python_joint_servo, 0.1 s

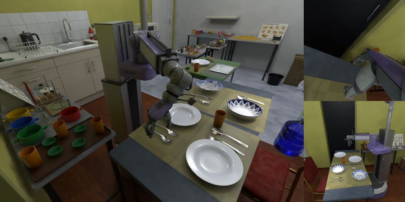R joints 44 83 20 -37 -78 85, 362 -443 170, 0 1 -100, -54 -84 -1, 77, tips 15 2 122, 24 94 122, 6 94 123, -8 31 79, -18 32 70. Torso joints 693. Base. Camera 564 -867 609, -41 74 -53, 89 46 -3
arm.servo_j([0.762, 1.449, 0.020, -0.641, -1.360, 1.487])
arm.gripper.move(0.077)
arm.move_thumb(0.015, 0.002, 0.122)
arm.move_index(0.024, 0.094, 0.122)
arm.move_middle(0.006, 0.094, 0.123)
arm.move_ring(-0.008, 0.031, 0.079)
arm.move_little(-0.018, 0.032, 0.070)
torso.move(0.693)
base.move(0.000, 0.000, 0.000)

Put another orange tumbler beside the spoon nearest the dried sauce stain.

arm.servo_j([0.883, 1.446, 0.019, -0.640, -1.301, 1.423])
arm.move_thumb(0.015, 0.001, 0.122)
arm.move_ring(-0.008, 0.031, 0.078)
arm.move_little(-0.017, 0.033, 0.070)
